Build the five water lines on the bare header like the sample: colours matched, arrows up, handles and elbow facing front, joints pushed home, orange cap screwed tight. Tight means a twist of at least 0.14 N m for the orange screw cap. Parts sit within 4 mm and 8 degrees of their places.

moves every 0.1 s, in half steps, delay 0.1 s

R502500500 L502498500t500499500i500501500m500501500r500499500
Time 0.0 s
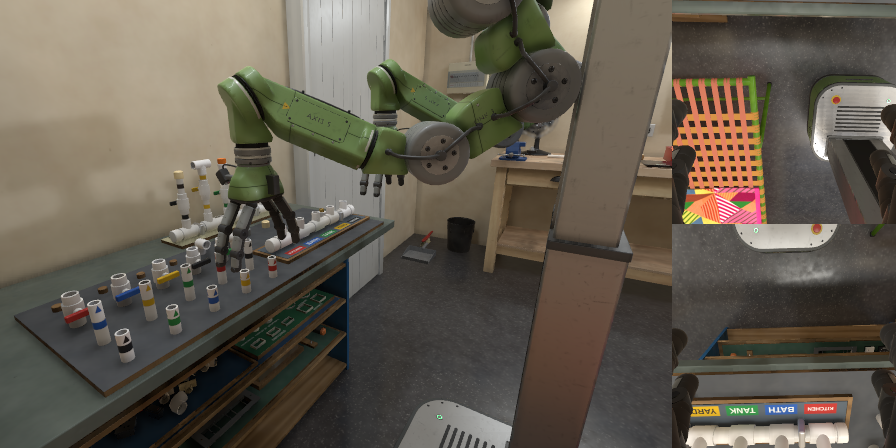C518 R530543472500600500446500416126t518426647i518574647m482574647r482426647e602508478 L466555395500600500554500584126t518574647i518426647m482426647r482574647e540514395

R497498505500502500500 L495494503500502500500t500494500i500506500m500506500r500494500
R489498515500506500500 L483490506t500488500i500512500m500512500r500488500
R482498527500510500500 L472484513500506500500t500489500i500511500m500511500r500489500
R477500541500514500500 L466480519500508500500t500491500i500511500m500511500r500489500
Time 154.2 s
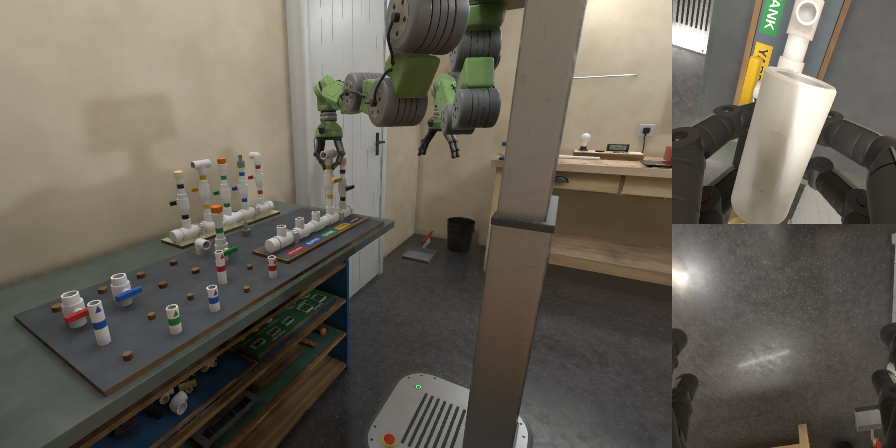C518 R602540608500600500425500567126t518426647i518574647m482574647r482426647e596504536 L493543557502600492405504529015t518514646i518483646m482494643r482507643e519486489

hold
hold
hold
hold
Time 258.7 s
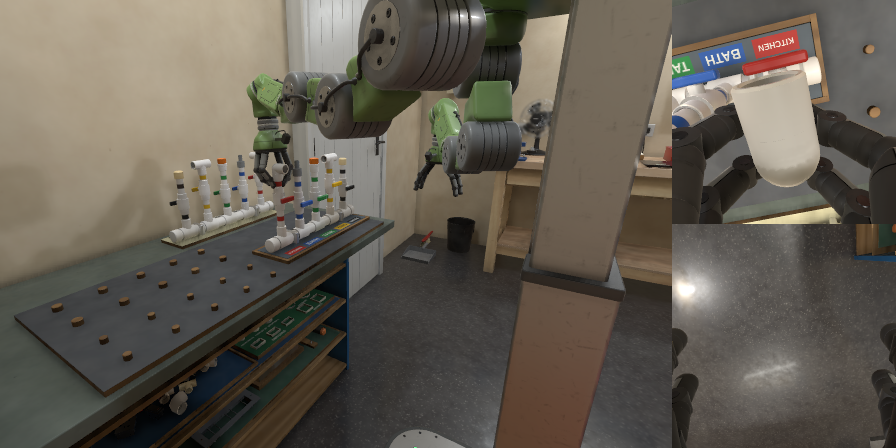C518 R587563547500600500425500567126t518426647i518574647m482574647r482426647e581525474 L454546500505600493427499431015t518516646i518484645m482493643r482506643e488490437

L499524494
L500528494
L499532496
L499536496
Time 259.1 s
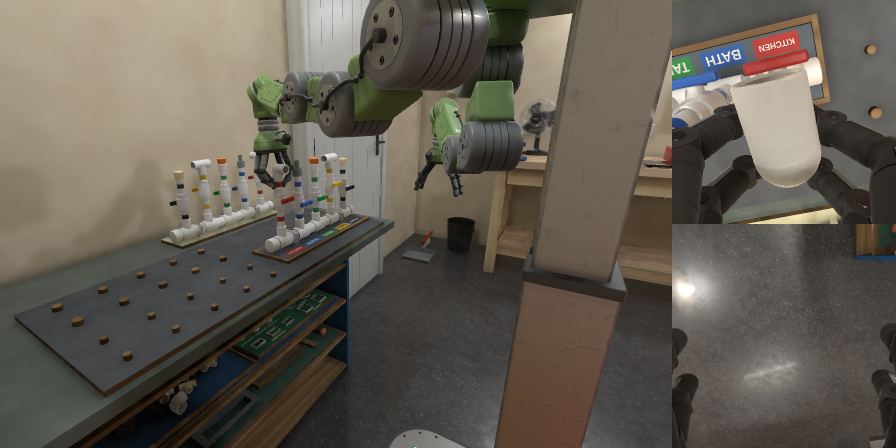C518 R587563547500600500425500567126t518426647i518574647m482574647r482426647e581525474 L454547500505600493427499431016t518516646i518484644m482493643r482506643e487490437

hold
L499536496
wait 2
L501536496
L503536497
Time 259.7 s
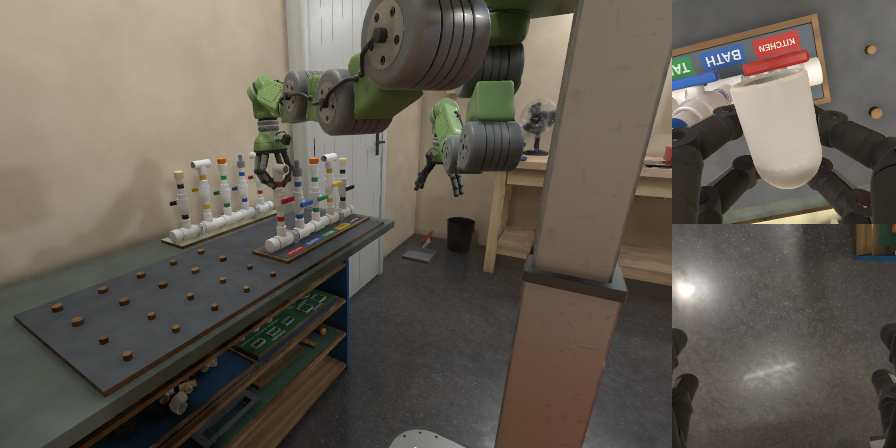C518 R587563547500600501425500567126t518426647i518574647m482574647r482426647e581525474 L454547500506600493427499432016t518516646i518484644m482493643r482506643e487490437

hold
hold
hold
Lt500495499i500507500m500502500r500498500
Lt500499500i500501500m500501500r500499500
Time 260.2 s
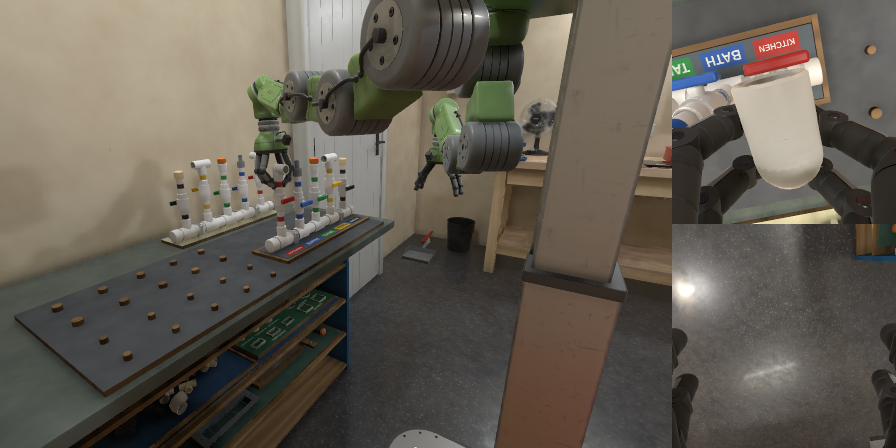C518 R587563547500600501425500567126t518426647i518574647m482574647r482426647e581525474 L454547500505600493427499432016t518517646i518485644m482493643r482506643e487490437

Lt500501500i500499500m500499500r500501500
Lt500501500i500498501m500498500r500502500
Lt500501501i500497502m500497500r500503500
Lt500502501i500496502m500497500r500503500
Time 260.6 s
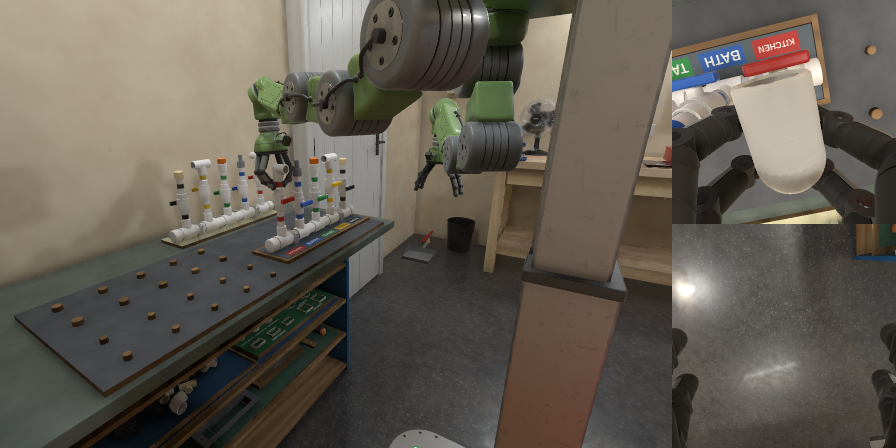C518 R587563547500600500425500567126t518426647i518574647m482574647r482426647e581525474 L454548500505600493427499432018t519519645i518484642m482492643r482507643e487490437

Lt500507501i500488504m500486502r500515502
Lt500513500i500482503m500481503r500520503
Lt500514500m500483503r500518503
Lt500506499i500494500m500489501
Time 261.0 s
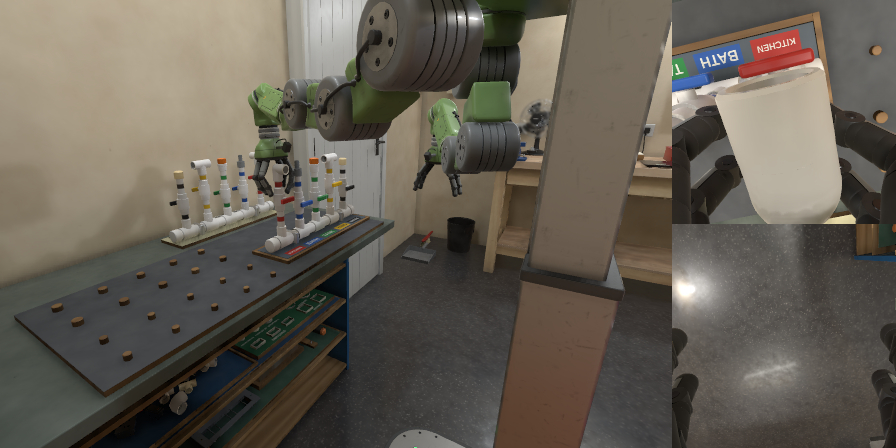C518 R587563547500600500425500567126t518426647i518574647m482574647r482426647e581525474 L454552500506600492427499431046t519531647i518469647m482476646r482523646e488493437

Lt500499500i500502500r500505501
Lt500497500r500503500
L504490493
L511474487t500499500
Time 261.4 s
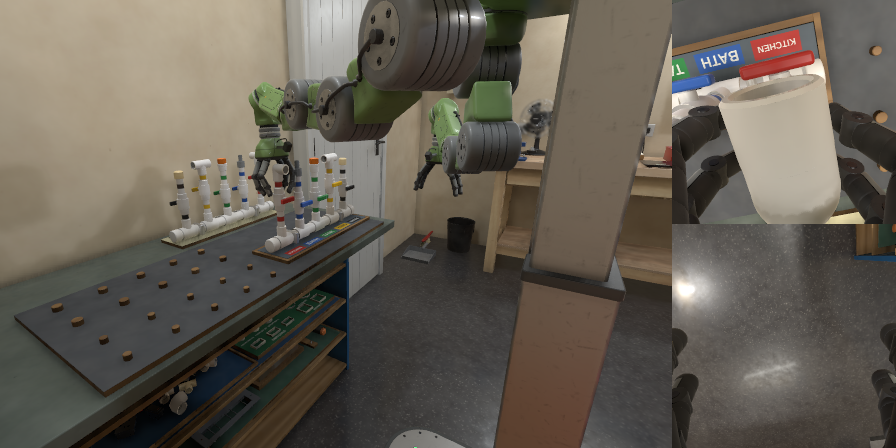C518 R587563547500600500425500567126t518426647i518574647m482574647r482426647e581525474 L455551500505600493427499431049t519533646i518467647m482469646r482531647e488494437

Re500510506 L524464471
L541464452e528520464
L551472441
L553478441
